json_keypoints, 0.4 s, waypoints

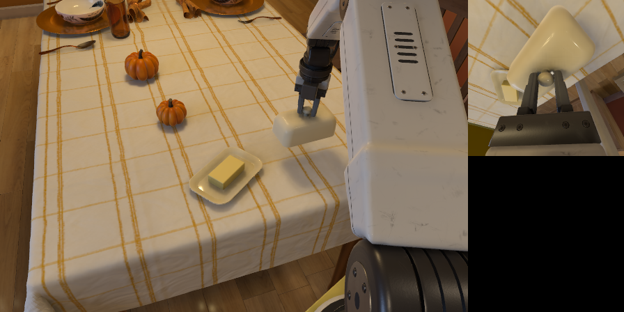R 535 -404 142, 0 0 -100, -87 -50 0, 21. Camera 107 182 658, 55 -47 -69, -63 -77 2
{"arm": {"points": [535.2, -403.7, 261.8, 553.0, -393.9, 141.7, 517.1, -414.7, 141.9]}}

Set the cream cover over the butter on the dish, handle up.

{"arm": {"points": [573.3, -242.0, 261.3, 578.8, -233.6, 141.3, 567.6, -250.2, 141.3]}}
